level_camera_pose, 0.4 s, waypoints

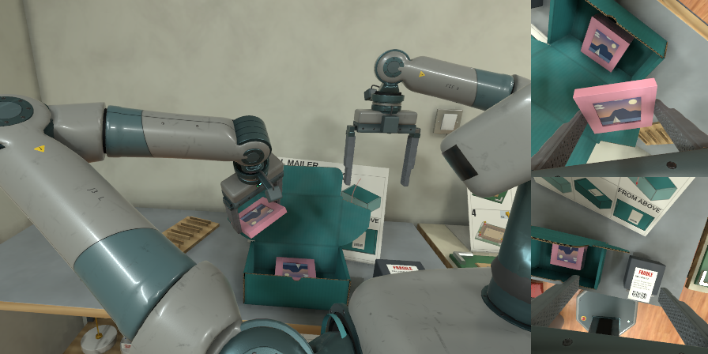R 274 253 750, 0 100 0, 100 0 0, 128. L -12 336 721, 5 81 58, -77 40 -50, 106. Base. Camera 561, 1 32 95, 100 -3 0
R569563437500600500600500500128 L497584430505581558423540450106 B500500500

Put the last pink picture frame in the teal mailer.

R569563438 L518604432504582557400507497091
